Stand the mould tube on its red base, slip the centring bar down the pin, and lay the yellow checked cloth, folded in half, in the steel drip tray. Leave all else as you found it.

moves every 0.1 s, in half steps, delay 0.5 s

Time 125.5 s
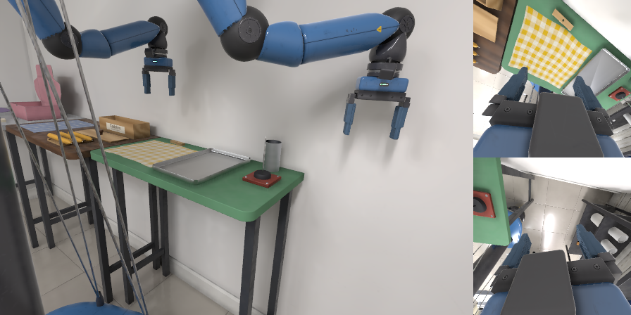C517 R583524391500600500597500476094e504475378 L427514494500600500597500476094e380477433

hold
B500501495
B500502483
B501504467
B502506452
R500500498 B502507441
B502508434
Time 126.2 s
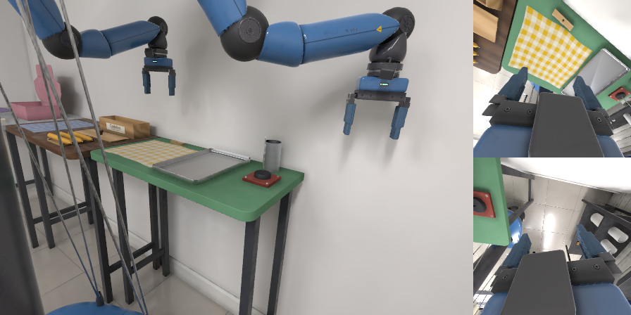C517 R583524390500600500597500476094e504475378 L428514494500600500597500476094e380477433

B502508432
B503508434
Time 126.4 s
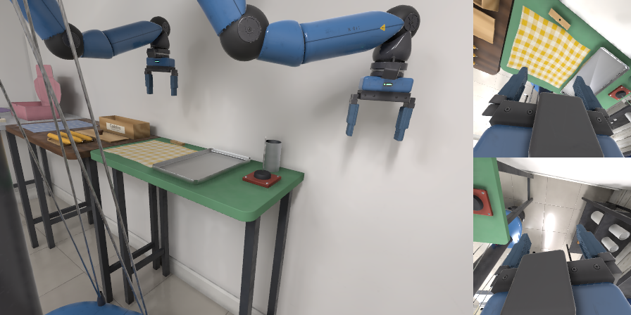C517 R583524379500600500595500469094e504475373 L435514492500600500595500469094e383477434

B502507441
B502506451
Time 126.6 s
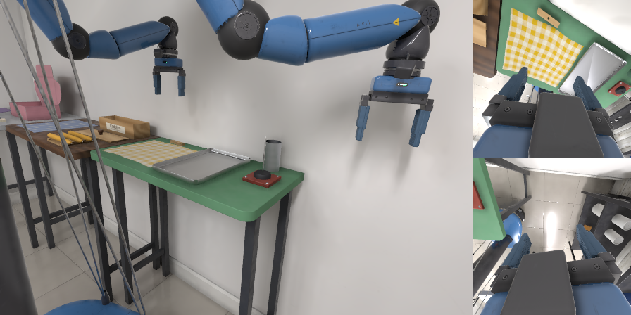C517 R582524366500600500593500463094e503475365 L443514490500600500593500463094e387477436

B501505465
B501503481
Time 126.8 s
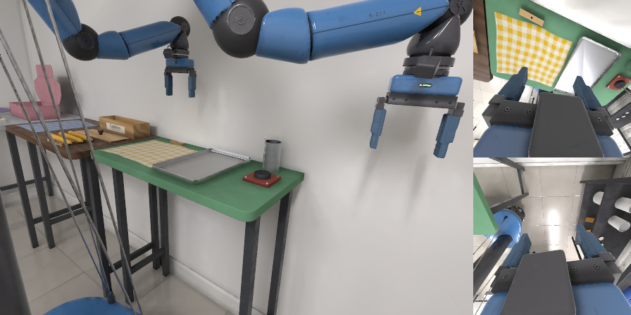C517 R580525348500600500588500453094e501475355 L454514485500600500588500453094e393477438

hold
hold
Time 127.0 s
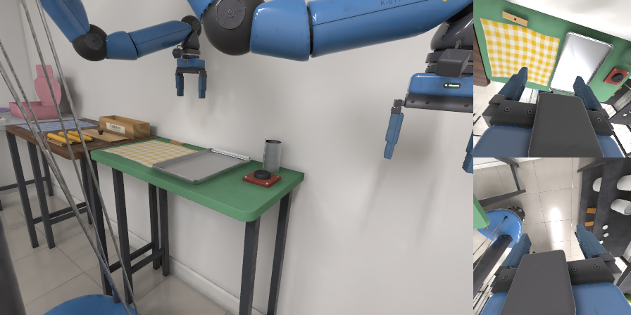C517 R576524332500600500584500445094e498475346 L464514480500600500584500445094e399477439

hold
hold
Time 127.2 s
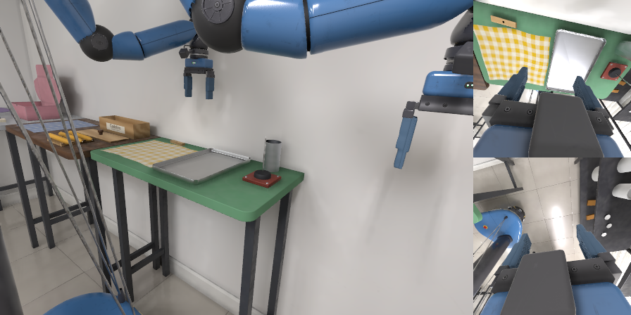C517 R573524322500600500580500440094e496475341 L470514477500600500580500440094e402477439

hold
R493502517
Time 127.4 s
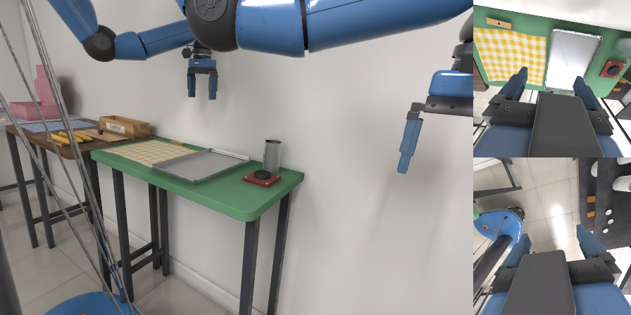C517 R572524320500600500580500439094e496475340 L471514476500600500580500439094e403477440

R487504538502500498500
R481506566505502497500
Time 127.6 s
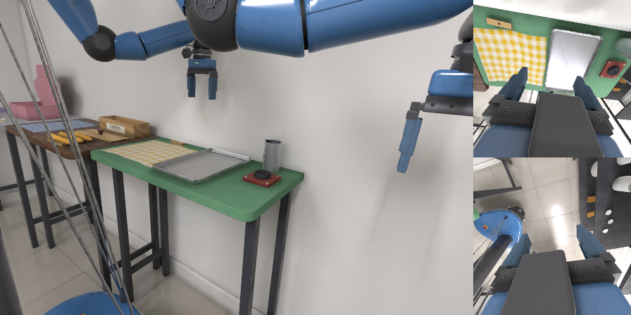C517 R572524321500600500580500440094e496475340 L471514477500600500580500440094e403477440

R474508585505504495500
R469510600505502495500
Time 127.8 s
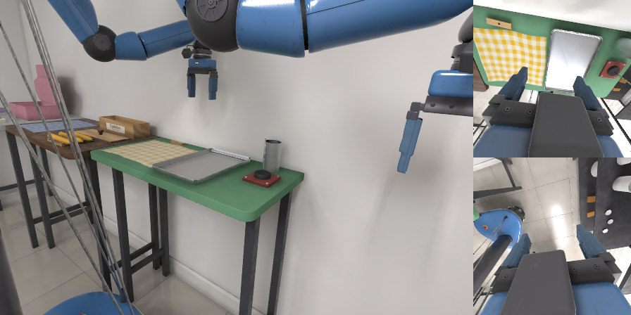C517 R573525321500600500580500440094e496475340 L471514477500600500580500440094e403477440

R466512608507502495500
R465514612507502495500
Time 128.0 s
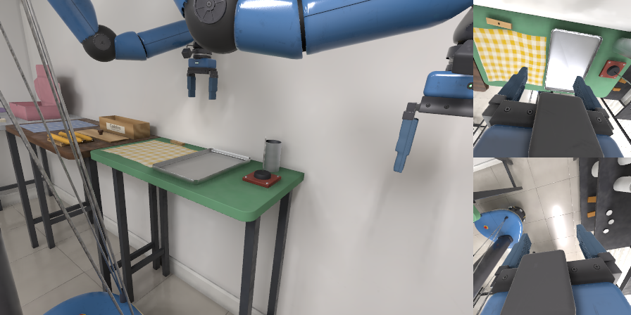C517 R571525324500600501580500440094e494477342 L471514476500600500580500440094e403477440

R465514612507502495500
R465512610507504495500
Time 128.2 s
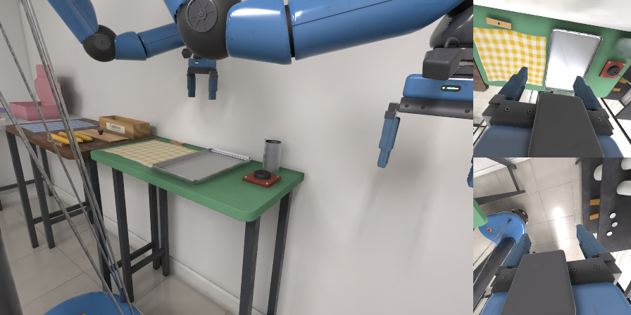C517 R569526334502600502579500438094e489479345 L471514477500600500580500440094e403477440

R465512612507504495500
R465512612507502495500
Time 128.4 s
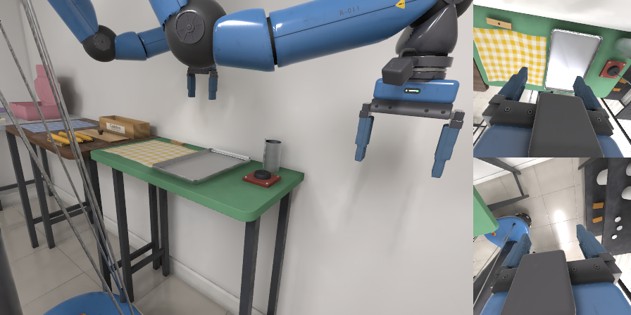C517 R565527346504600504578499438094e484482349 L471514477500600500580500440094e403477440

R467512610507502495500
R467512612509502495500
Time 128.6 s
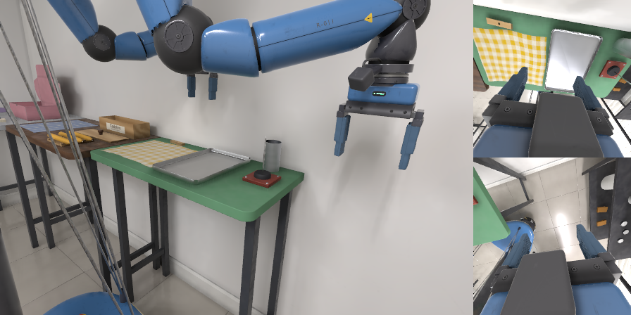C517 R561529358506600506578499437094e479484353 L471514477500600500580500440094e403477440

R465512612509502495500
R465512610507502495500
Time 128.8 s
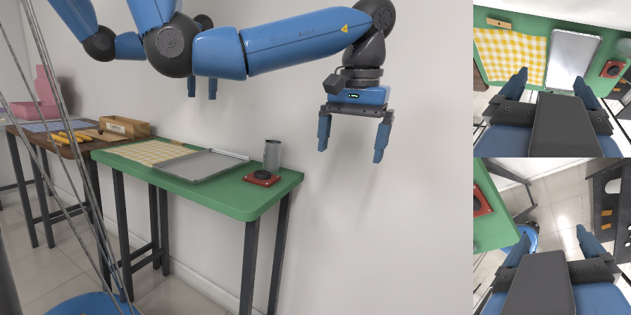C517 R557530370508599508577499436094e474486355 L471514477500600500580500440094e403477440

R467512610507502495500
R467512612507504495500
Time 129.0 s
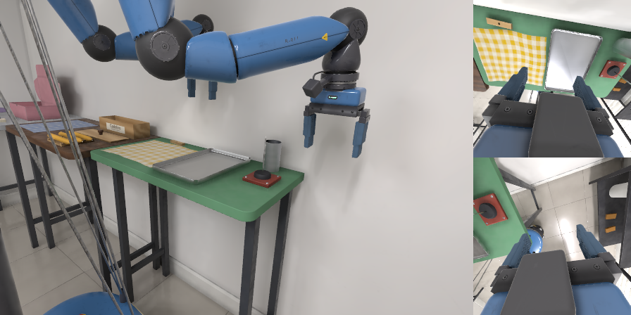C517 R553532382510599510576499435094e471487358 L471514477500600500580500440094e403477440

R467512612507504495500
R467512612507502495500
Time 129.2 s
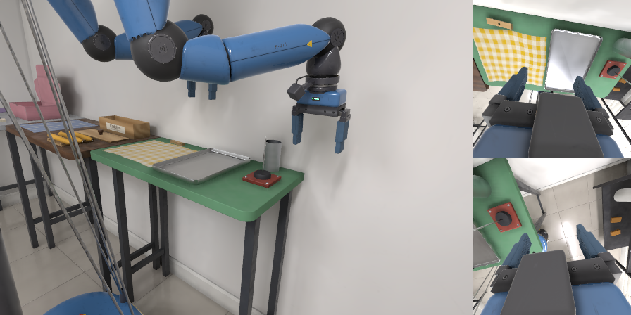C517 R548533398513598514575499434094e468487359 L471514477500600500580500440094e403477440

R467512610507502495500
R469510600507502495500
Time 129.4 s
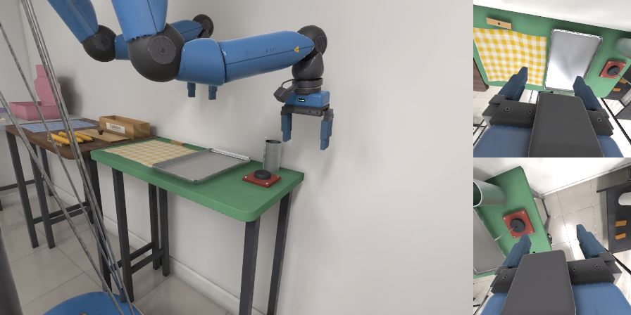C517 R546534407514598515575499434094e467487362 L471514477500600500580500440094e403477440

R474508585507502497500
R481506562505500497500
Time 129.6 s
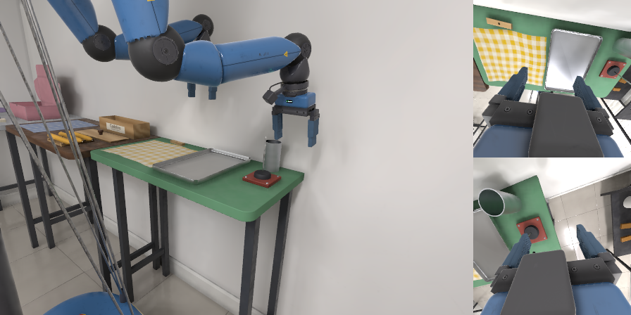C517 R541536422517597518574499432094e467487365 L471514477500600500580500440094e403477440

R489502541504500499500
R495502519
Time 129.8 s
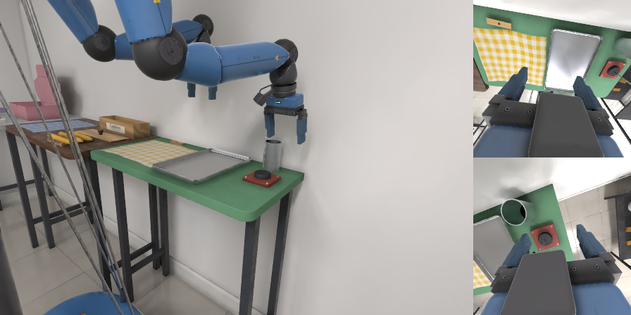C517 R538537431519596519573499432094e467486368 L471514477500600500580500440094e403477440

hold
R500498500
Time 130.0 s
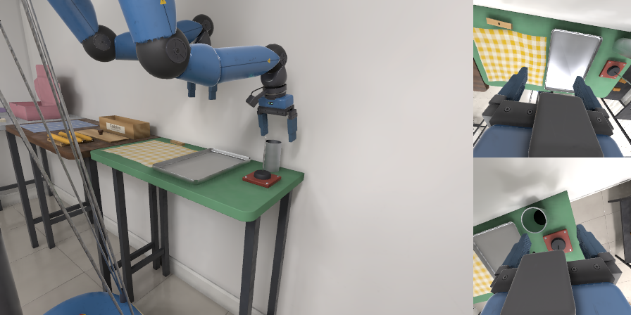C517 R535538441520596521572500431094e467485372 L471514477500600500580500440094e403477440

hold
hold
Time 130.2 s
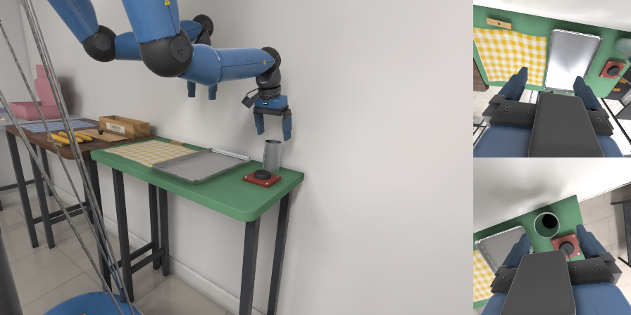C517 R534539446521595522572500431094e468485374 L471514477500600500580500440094e403477440

hold
R503518505
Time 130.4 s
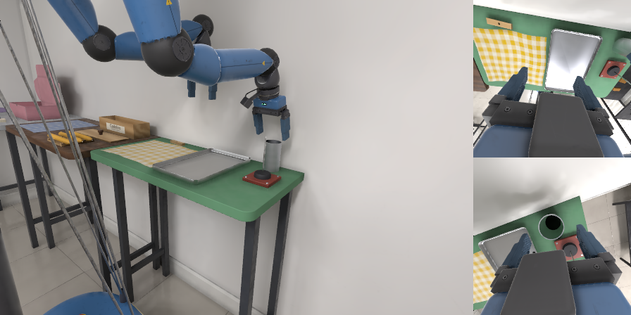C517 R534539447521595522572501431094e468485374 L471514477500600500580500440094e403477440

R506538511
R508550513
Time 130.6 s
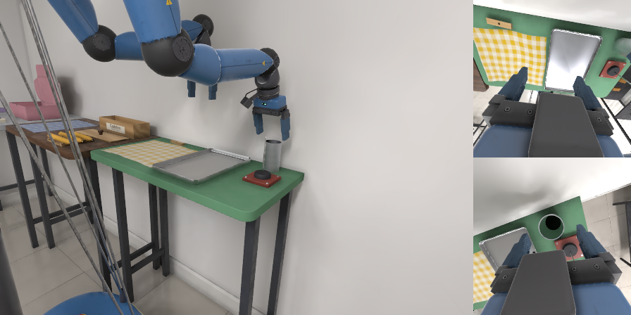C517 R534539447521595523572501431094e468485374 L471514477500600500580500440094e403477440

R510554514
R510548512
R509536510
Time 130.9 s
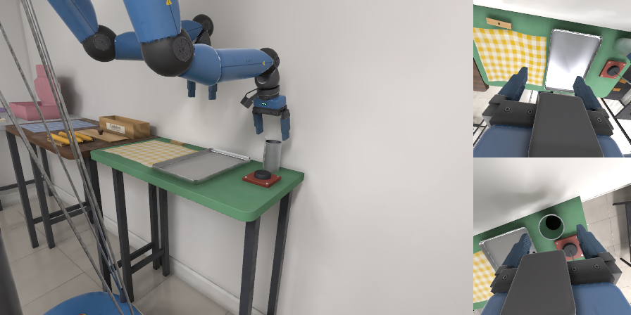C517 R534539447521595523572501431094e468484374 L471514477500600500580500440094e403477440

R504520503
hold
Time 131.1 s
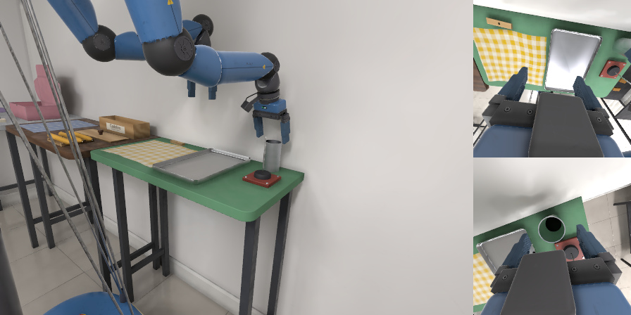C517 R535544448521595523572501431094e470484376 L470514477500600500580500440094e403477440

hold
R500500500500500498460
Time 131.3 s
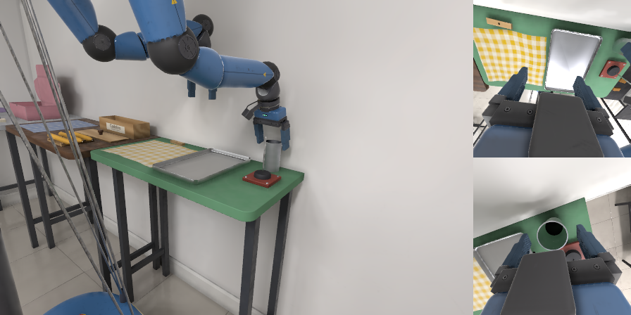C517 R536551450521595523572501431094e471483378 L471514477500600500580500440094e403477440

R500500500500500500460
R498500500500500500460
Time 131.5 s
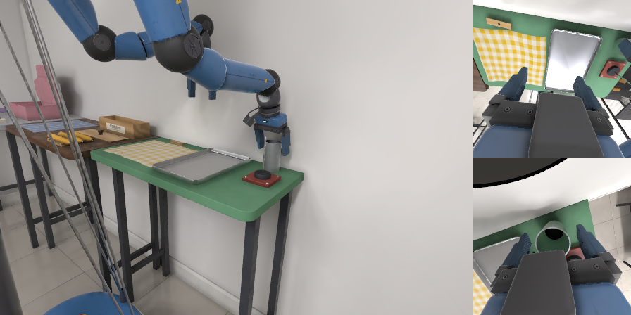C517 R537554451521595523572501431094e472482379 L471514477500600500580500440094e403477440

hold
R500500500500500500460
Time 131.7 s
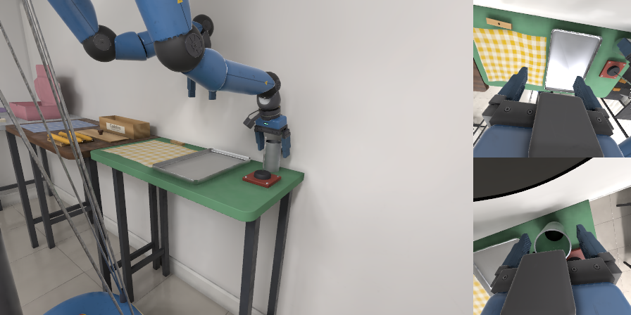C517 R537554451521595523572501431094e472482379 L471514477500600500580500440094e403477440

R500498500500500500460
R500498500500500500460
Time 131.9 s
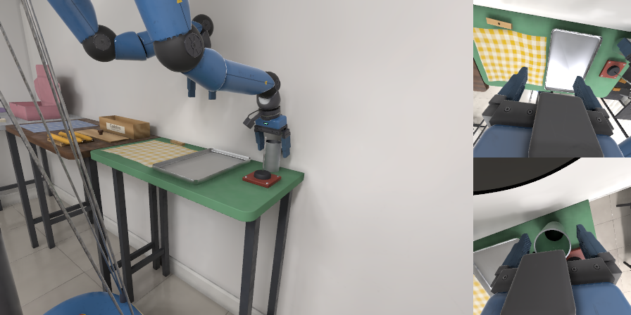C517 R537554451521595523572500431094e472482379 L470514477500600500580500440094e403477440

R500498500500500500490
R500498500500500500490
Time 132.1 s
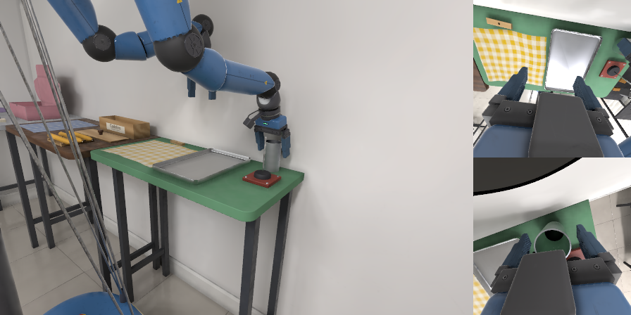C517 R536555451521595523572500431077e472482379 L471514477500600500580500440094e403477440

R500498500500500500490
hold
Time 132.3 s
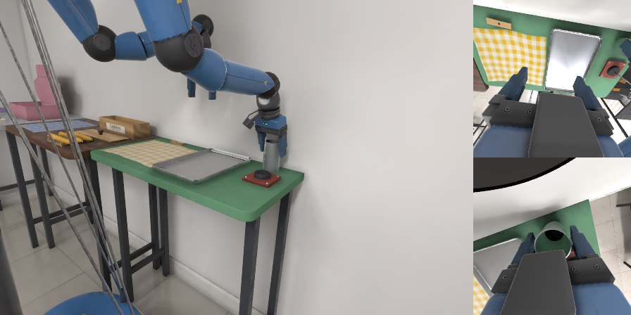C517 R537554451521595523572500431062e472482379 L471514477500600500580500440094e403477440

hold
hold
hold
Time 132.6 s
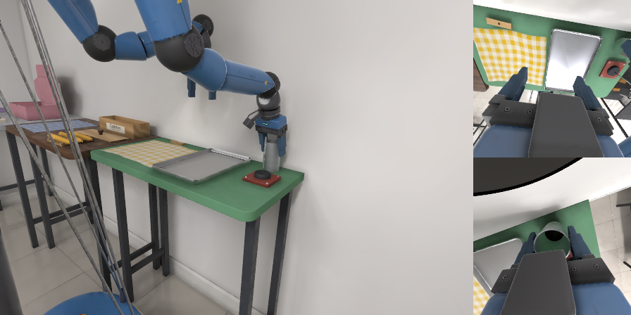C517 R537554451521595523572500431062e472482379 L471514477500600500580500440094e403477440

R498482498 L490512510502500498500
R499462496500500498500 L478526523507500495500
R495440483503502496500 L465542539510500491500
R489422470507502493500 L453556551512502490500
R483410457510502490500 L443566559516502489500
R482404448510502490500 L440572565518502487500
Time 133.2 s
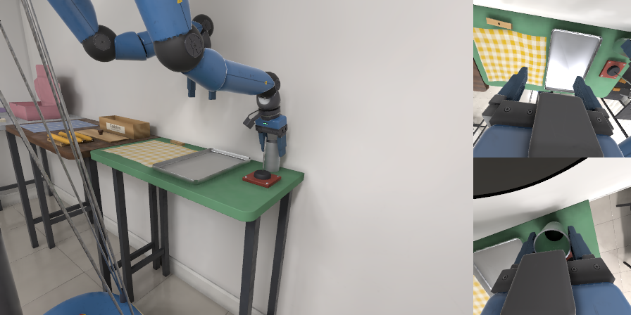C517 R537554451521595523572500431062e472482379 L470514477500600500580500440094e402477439

R481404444512504490500 L440574567519500485500
R481410442510504491500 L440574567518500487500
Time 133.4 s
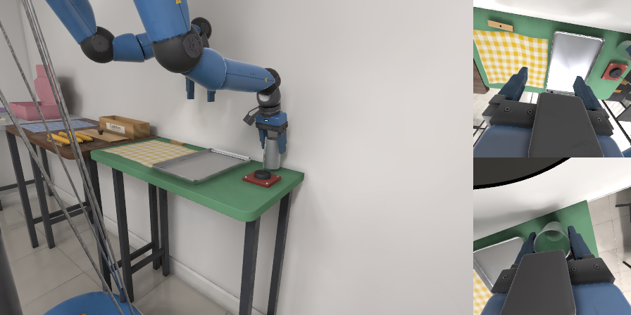C517 R537549450522595523572500431062e470484376 L468518480502600503580500440094e398479439

R478432437498502502500 L440574567518502487500
R476458437488502512500 L440572567518502487500
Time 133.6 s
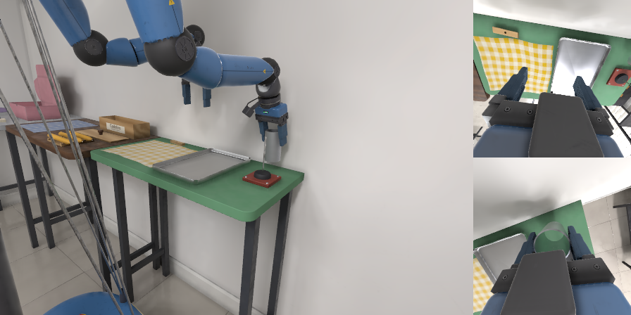C517 R535540446525593526572500430062e465486370 L462525487506599508579500439094e391482437

R480484452485502516500 L445566562516500487500
R487502469486502514500 L455558553514500488500
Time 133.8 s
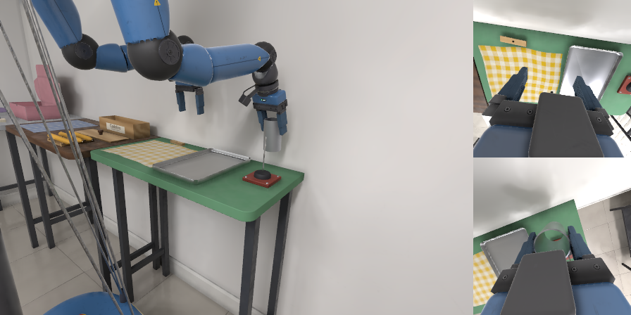C517 R533526438530590531571500429062e460488364 L454535496513598516579500439094e385485436

R494504485490500509500 L467542539512500492500
L478528525507500495500
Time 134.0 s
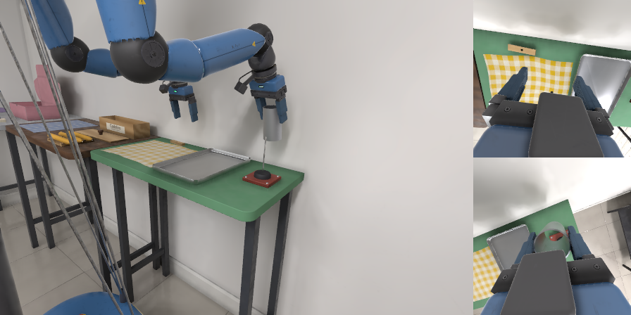C517 R531520433532589532570500429062e457489361 L449541501516596521579500438094e380486434

L488512512
L498502502502500500500
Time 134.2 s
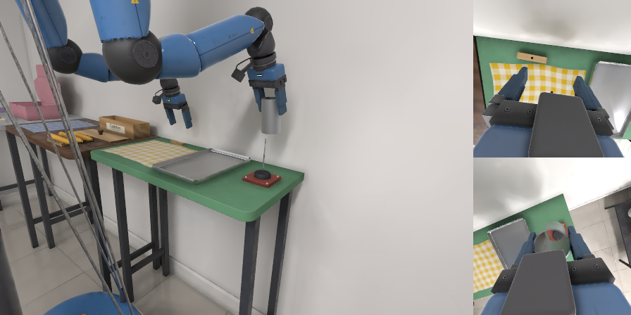C517 R528516427527592527570501428062e457489360 L442549508521594527578500438094e376487433

hold
hold
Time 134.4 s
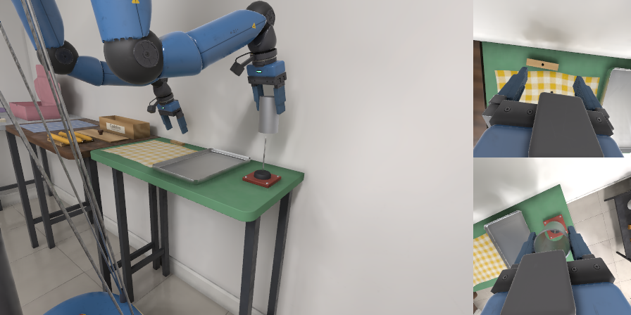C517 R527517424522595522569500428062e458489361 L437556514526591532578500438094e374487433

R498518500 L503512507
R498540500 L508526512500502500500
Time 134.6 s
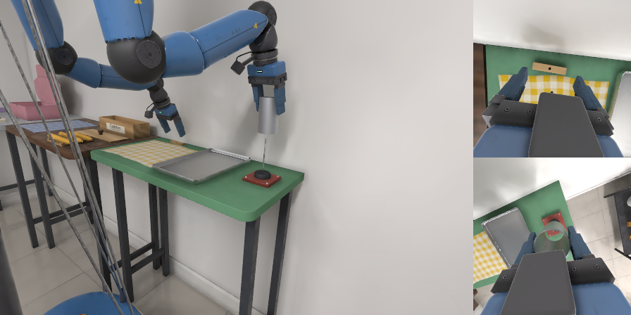C517 R527517424522595522569500428062e458489361 L436558516527591533578499438094e374487433

R498562502 L510532514
R498580502 L510532514
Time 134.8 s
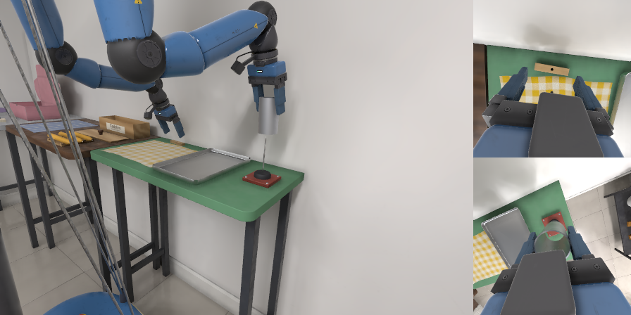C517 R527517424522595522569500428061e458489361 L436557516526591533578500438094e374487433

R498590500 L508530512
R498586500 L508524512
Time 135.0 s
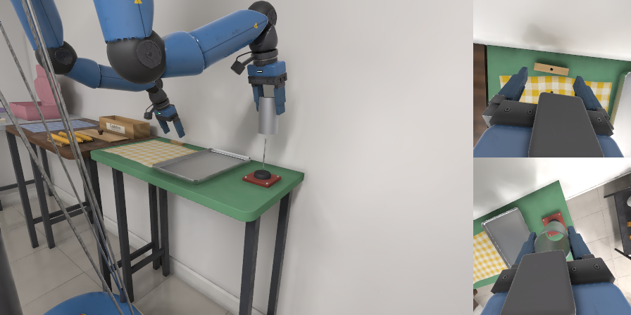C517 R527517424522595522569500428061e458489361 L436558516526591533578500438094e374487434

R498568500 L505514505
R498550498
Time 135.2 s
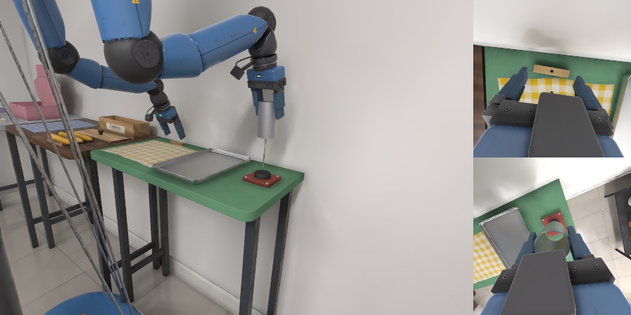C517 R527525424522595522569500428061e457489360 L437562518527591533578500437094e376486436

R498534498 L498500500
R498526498 L498500500500502500460
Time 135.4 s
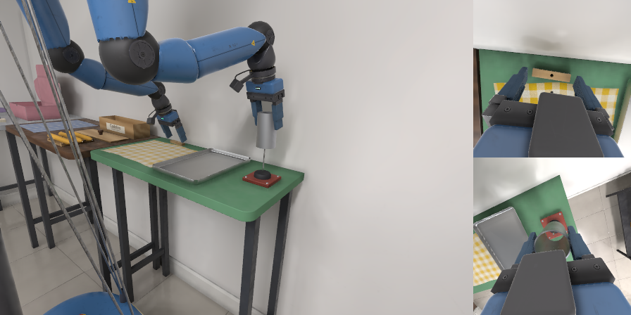C517 R527533424522595521569500428061e455489358 L438565519527591533578500437094e378485439

R500522500 L498500500500500500460
R500518500 L500498500500500500460
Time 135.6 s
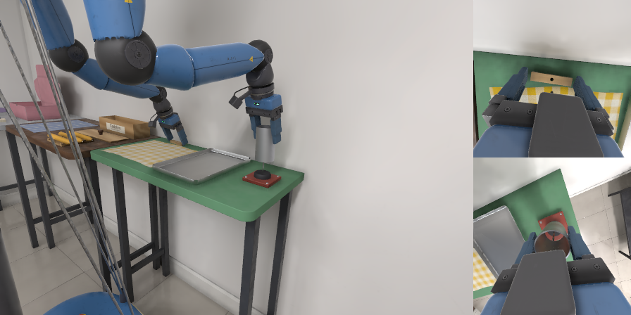C517 R526542425522595522570500428061e455489358 L439567520527591533578500437094e379485441

R500510500
hold
